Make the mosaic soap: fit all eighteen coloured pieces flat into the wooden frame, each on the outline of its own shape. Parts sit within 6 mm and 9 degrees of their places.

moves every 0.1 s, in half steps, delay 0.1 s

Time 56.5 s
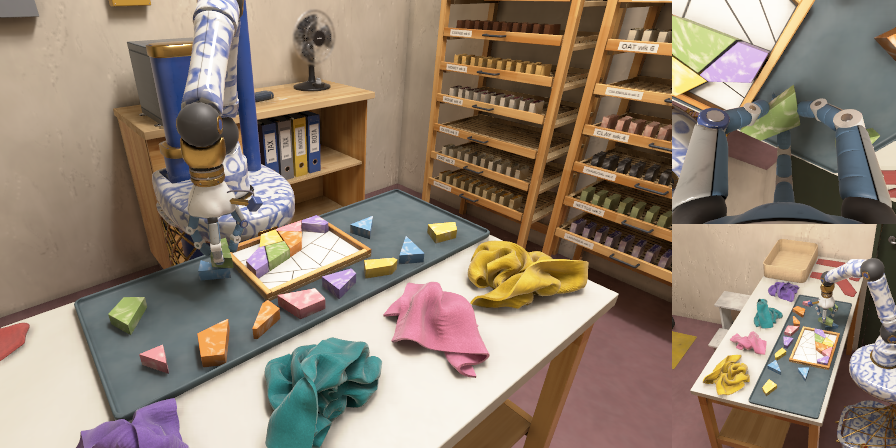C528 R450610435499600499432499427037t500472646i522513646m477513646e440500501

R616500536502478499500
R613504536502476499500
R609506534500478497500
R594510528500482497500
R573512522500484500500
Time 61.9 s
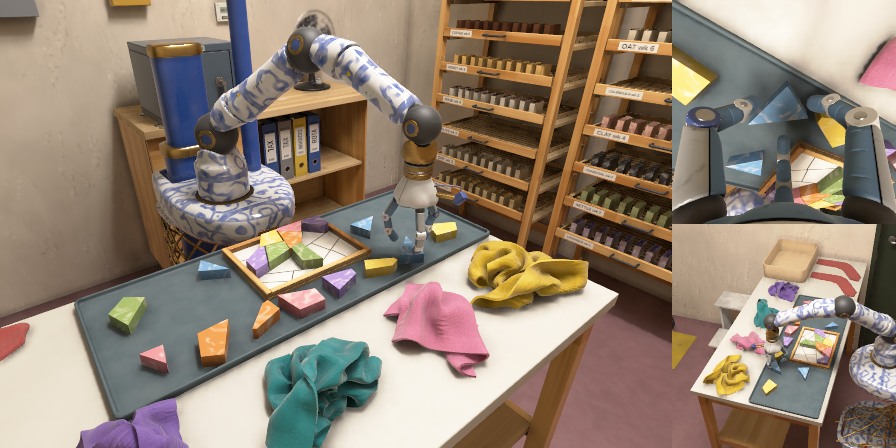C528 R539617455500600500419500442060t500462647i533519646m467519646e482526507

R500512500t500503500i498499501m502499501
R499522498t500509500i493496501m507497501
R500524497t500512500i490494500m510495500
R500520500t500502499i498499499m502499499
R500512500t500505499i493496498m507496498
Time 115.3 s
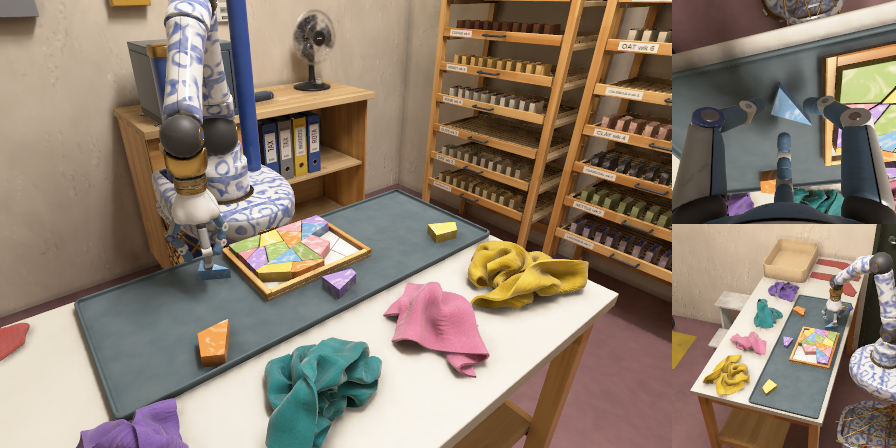C528 R430616438500600500600500494050t500467646i529517646m471517646e426499499

hold
hold
R501510502t500502500i498499500m502499500
R500522500t500507500i493496500m507496500
R500524500t500511500i490494500m510494500
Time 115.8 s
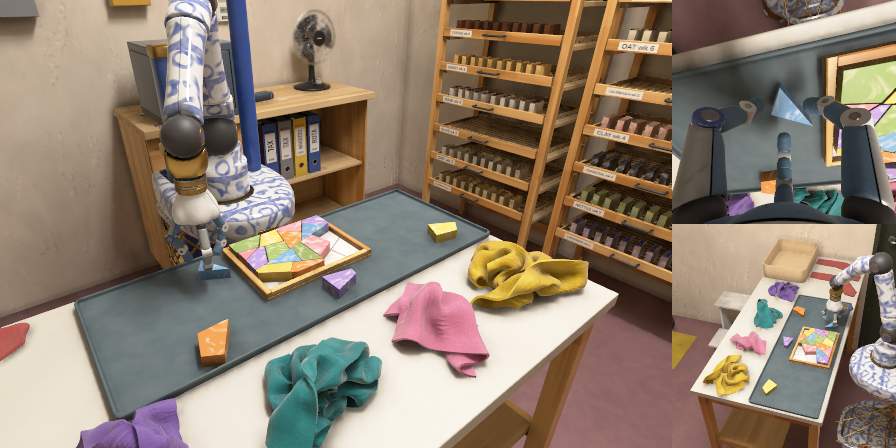C528 R430619438500600500600500494045t500470646i527515646m473516646e426499497

R500522500t500510500i491494500m510494500
R500514500t500503500i496498499m504497499
Rt500501500i499500500m501499500
R500502500t500502499i497499499m503499499
Rt500506498i492496497m508496497
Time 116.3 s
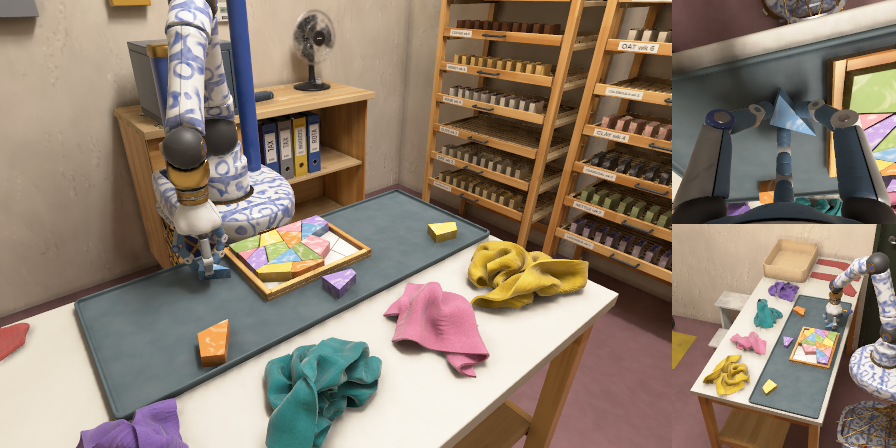C528 R430622438500600500600500494029t500478646i520511646m480511646e426500495

Rt500506498i491495497m509495497
hold
Rm507496497
hold
R500498500
R500490500
R502478499
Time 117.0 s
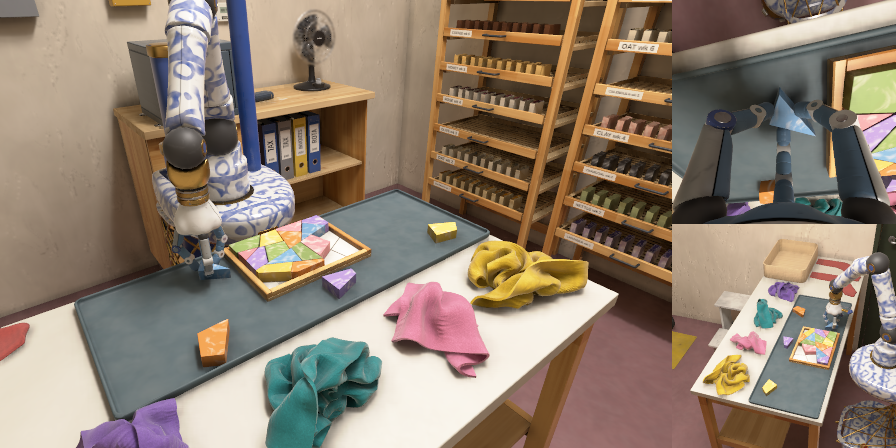C528 R430621438500600500600500494026t500479646i519510646m482510646e426500495

R507458496500496500500
R520444493500492500500
R550452485500480500500
R576470473500468500500
R601490462500458500500
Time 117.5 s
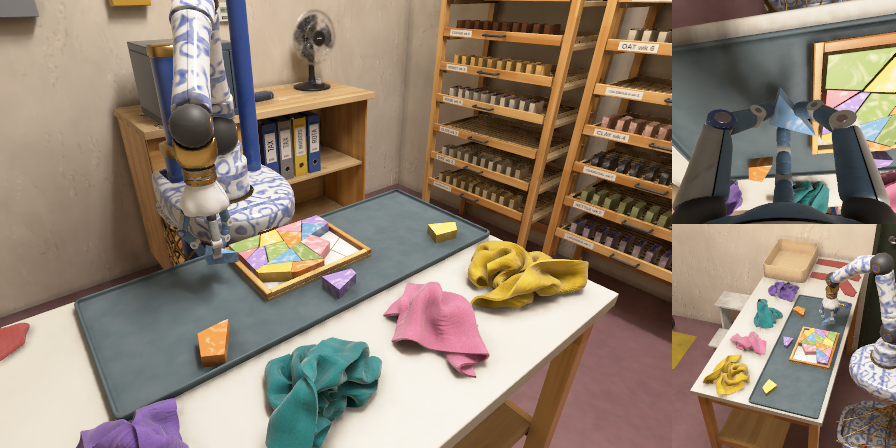C528 R443610433500600500599500513026t500479646i519510646m482510646e428499499

R614504459500454500500
R605512464500458500500
R585514471499464498500
R553510482499476498500
R526504491499488498500
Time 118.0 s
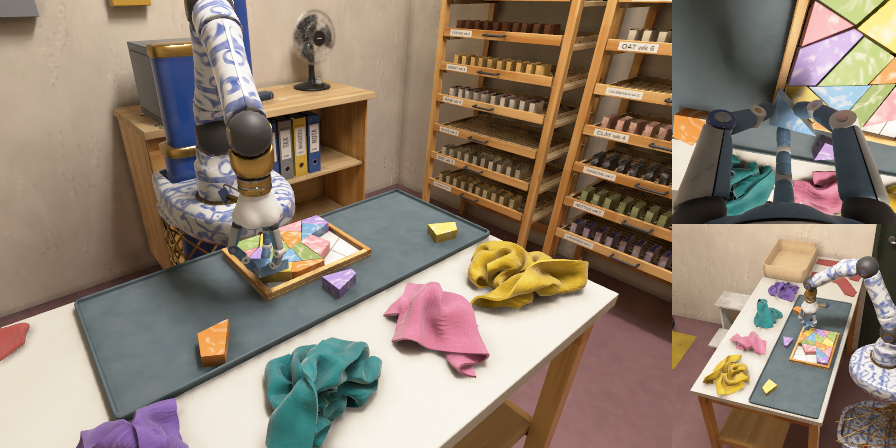C528 R465613426499600500591500542026t500479646i519510646m482510646e437505488

R510502497
hold
R500500500
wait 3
R500502500
R500504500
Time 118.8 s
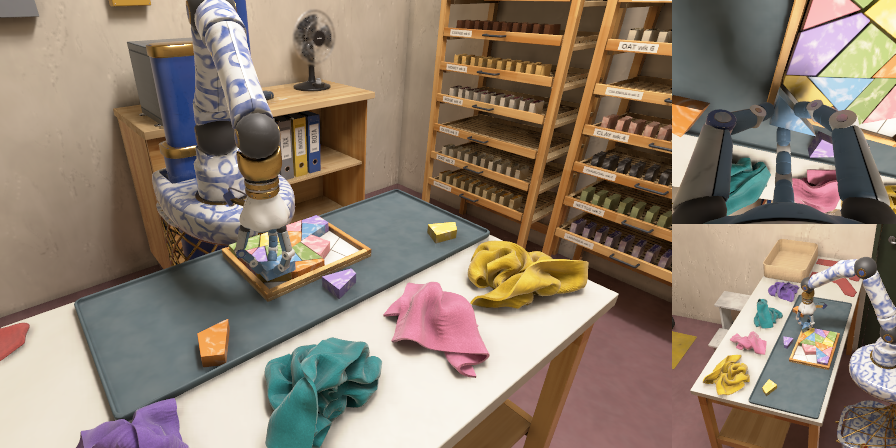C528 R466613425500600500590500544026t500479646i519510646m482510646e437505488

R501506502
R500508500
R501510502m508498497
R501508502
R501506504
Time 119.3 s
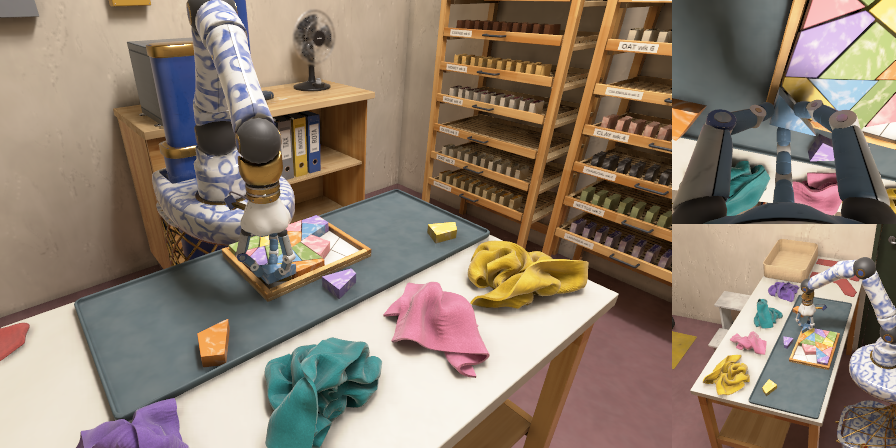C528 R466615426500600500590500543026t500479646i519510646m482510646e438506487

R501506504
R500506503
R501506502
R500504500
R500502500
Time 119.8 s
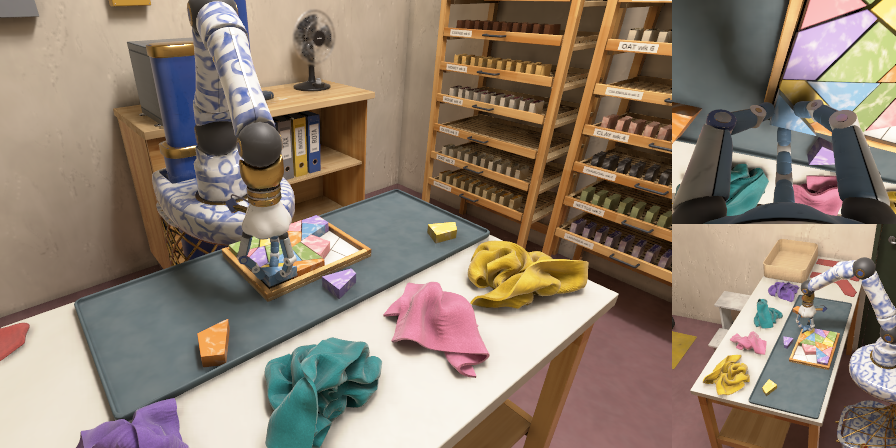C528 R467617426500600500590500543026t500479646i519510646m482510646e438506486

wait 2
R500500500t500503499i494497497m505497498
R500502500t500501499i498499499m502499499
Rt500499500i501500500m499500500
Rt500499500i501501500m499501500
R500496500t500498500i502501500m499501500
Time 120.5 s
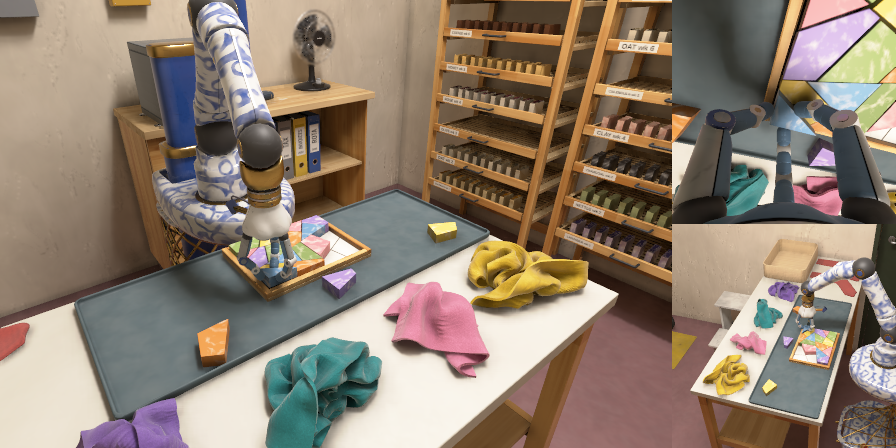C528 R467617426500600500590500543029t500478646i520511646m480511647e438507486

R501490502t500498500i502502500m498502500
R511482501500498500500t500494500i505503500m495503500
R525476502500494500500t500489500i509506500m490506500
R551480502500488500500t500486500i512507500m487507500
R575488502500482500500m490506500
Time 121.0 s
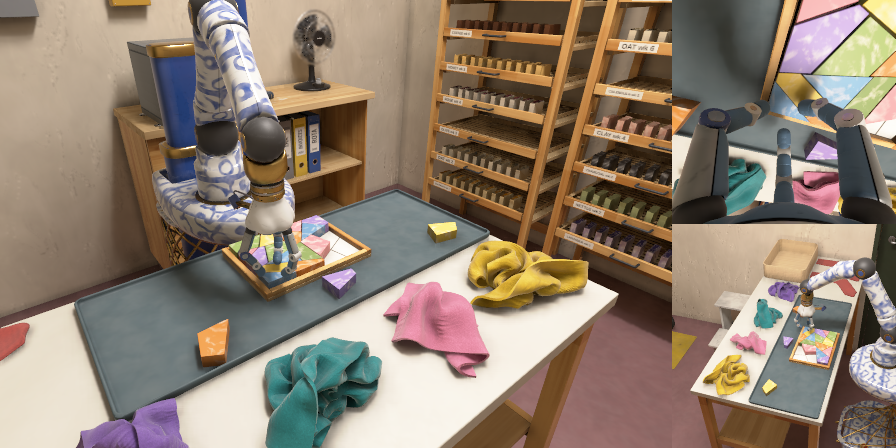C528 R472613427500600500588500548050t500466646i529516646m472516647e439506487

R593500503500478500500
R600510505500476500500
R589516504500480500500
R571518503500484500500
R545514501499490498500
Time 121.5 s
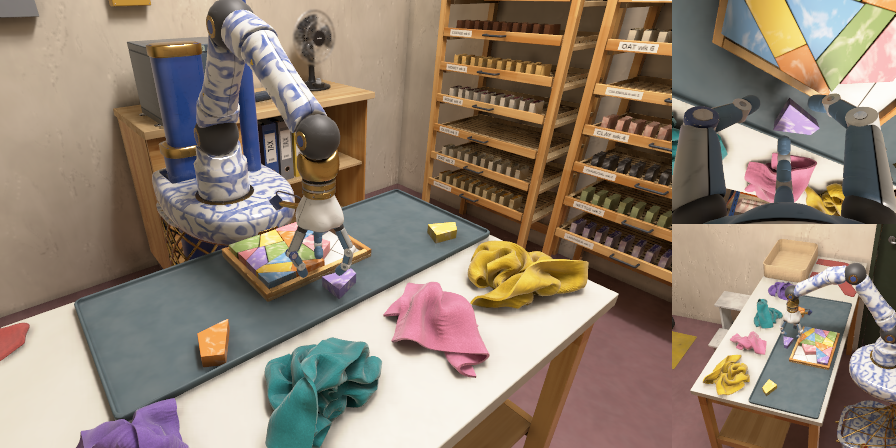C528 R494615427499600500578501562062t500461646i534519646m466520647e450513482

R523508502500494497500
R507502502
R502500499500500500500
hold
hold
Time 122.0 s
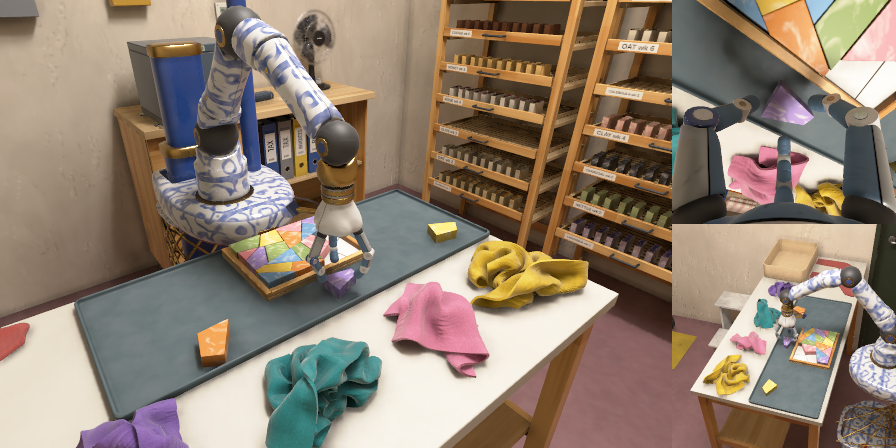C528 R499617427500600500576500565062t500461646i534520646m466520647e452515481

hold
hold
R500512500t500502500i498499500m503499500e507502502
R500522500t500508500i493496500m507496500
R500524500t500511500i490494500m510494500
R500520500t500505500i496498500m504497500
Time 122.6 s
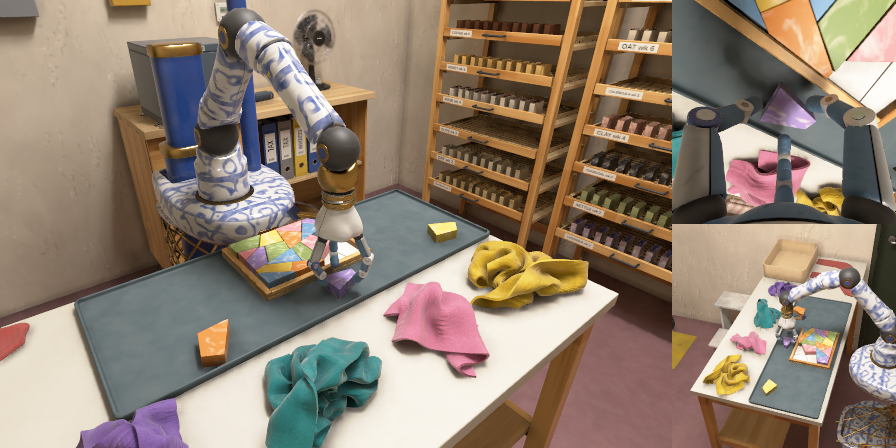C528 R499621427500600500576500565046t500470646i527515647m473516647e453516481

R498514501t500503499i495497498m506496498
R501508502t500501500i498499500m502499500
R500502500t500500501i499500500m501499500
Rt500503500i495498499m505498499
Rt500505498i492496497m508496497
Rt500505498
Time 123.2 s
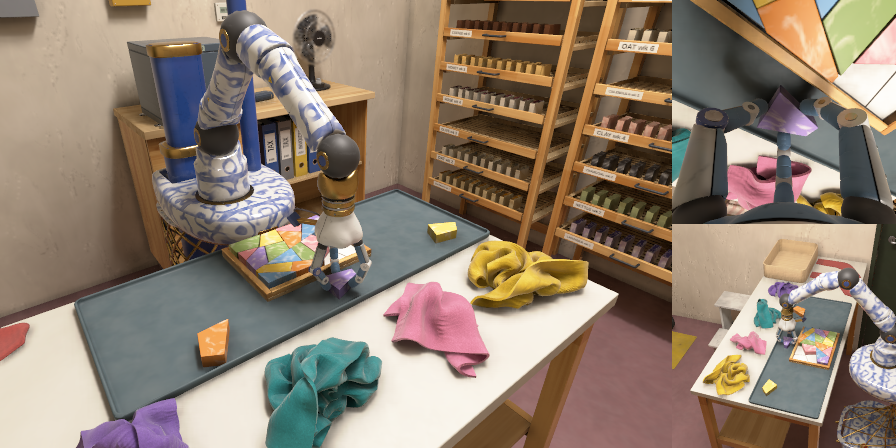C528 R499622427500600500576500565040t500472646i524514646m476514646e454517480

Rt500506498i492496497m508496497
Ri492496498
R500498500
R500490500t500505499
R500476500
R500456503500506500500
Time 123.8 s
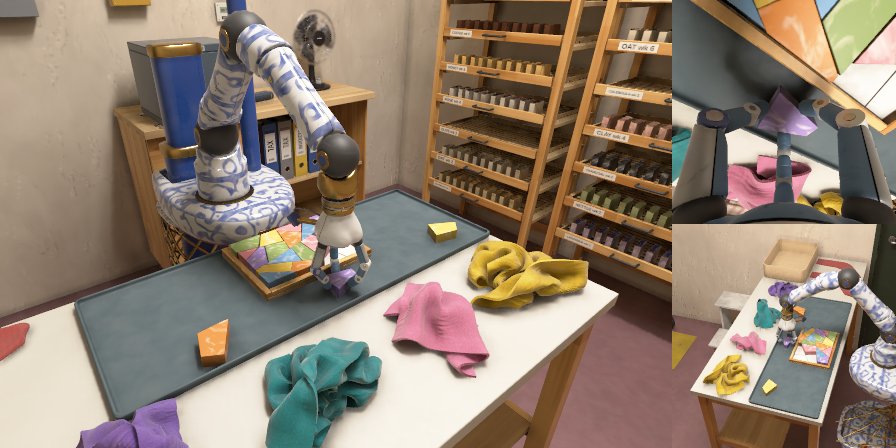C528 R499620427500600500576500565039t500472646i524514646m476513646e453516481

R500442506500514500500
R499450511500534500500
R500468516500554500500
R498484520500572500500
R499494524500582500500
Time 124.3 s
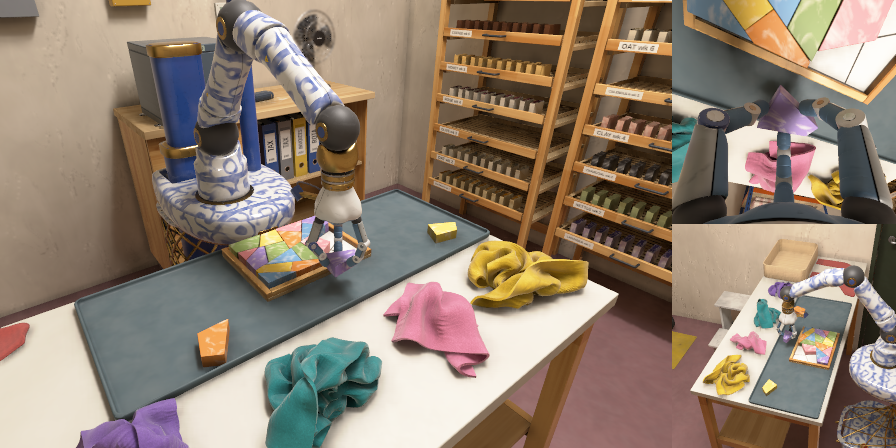C528 R499610431500600500595500531039t500472646i524514646m476513646e452511487

R498500525502588499500
R499500527502592499500
R499500527500590500500
R499500527500590500500
R499500527500592500500
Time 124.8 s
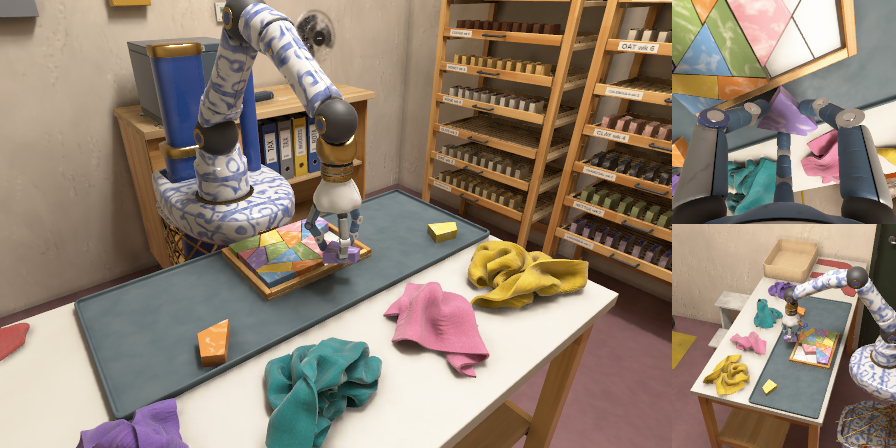C528 R499610438500600500586500449039t500472646i524514646m476513646e454508495

R498500525502590499500
R498498525502590499500
R498498525501590502500
R499500527501590502500e513496531
R501502526500592500500
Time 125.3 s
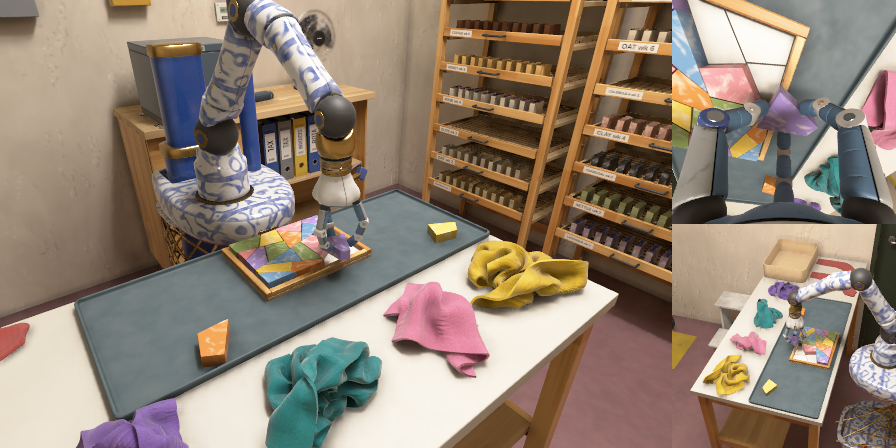C528 R498610444500600500527500404039t500472646i524514646m476513646e456506502

R499504527500590500500
R498506525500586500500
R500510521500574500500
R499512517500560500500
R501508510500538500500
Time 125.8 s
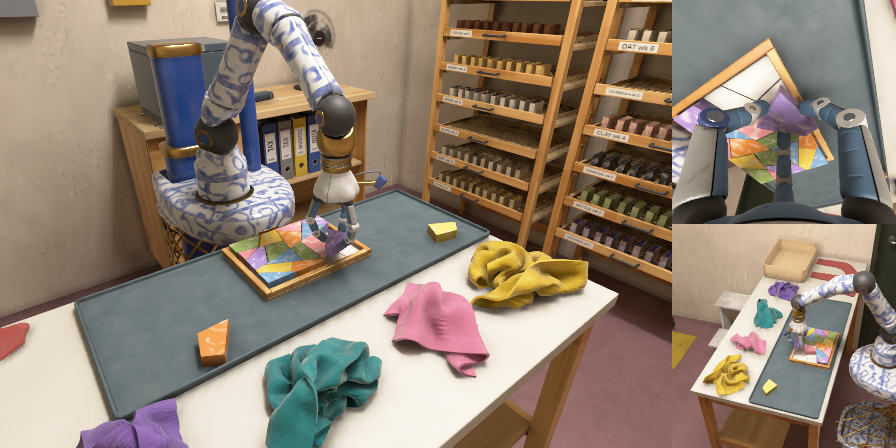C528 R498612451500600500447500415039t500472646i524514646m476513646e458506508

R500504506500518500500
R500502503500506500500
hold
hold
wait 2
R500502500500502500500
